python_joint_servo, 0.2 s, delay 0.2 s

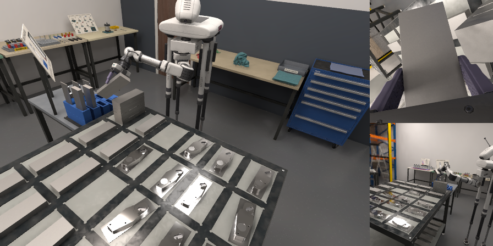R joints -28 100 73 108 116 84 41, 795 -246 260, 68 -19 -71, -59 44 -68, 75. Torso joints 676. Base. Camera 1751 502 820, -78 -23 -58, -32 94 6
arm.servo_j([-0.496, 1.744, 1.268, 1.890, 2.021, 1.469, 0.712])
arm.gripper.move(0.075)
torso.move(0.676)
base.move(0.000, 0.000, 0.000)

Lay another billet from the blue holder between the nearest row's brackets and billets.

arm.servo_j([-0.598, 1.674, 1.211, 1.893, 2.030, 1.461, 0.526])
arm.gripper.move(0.065)
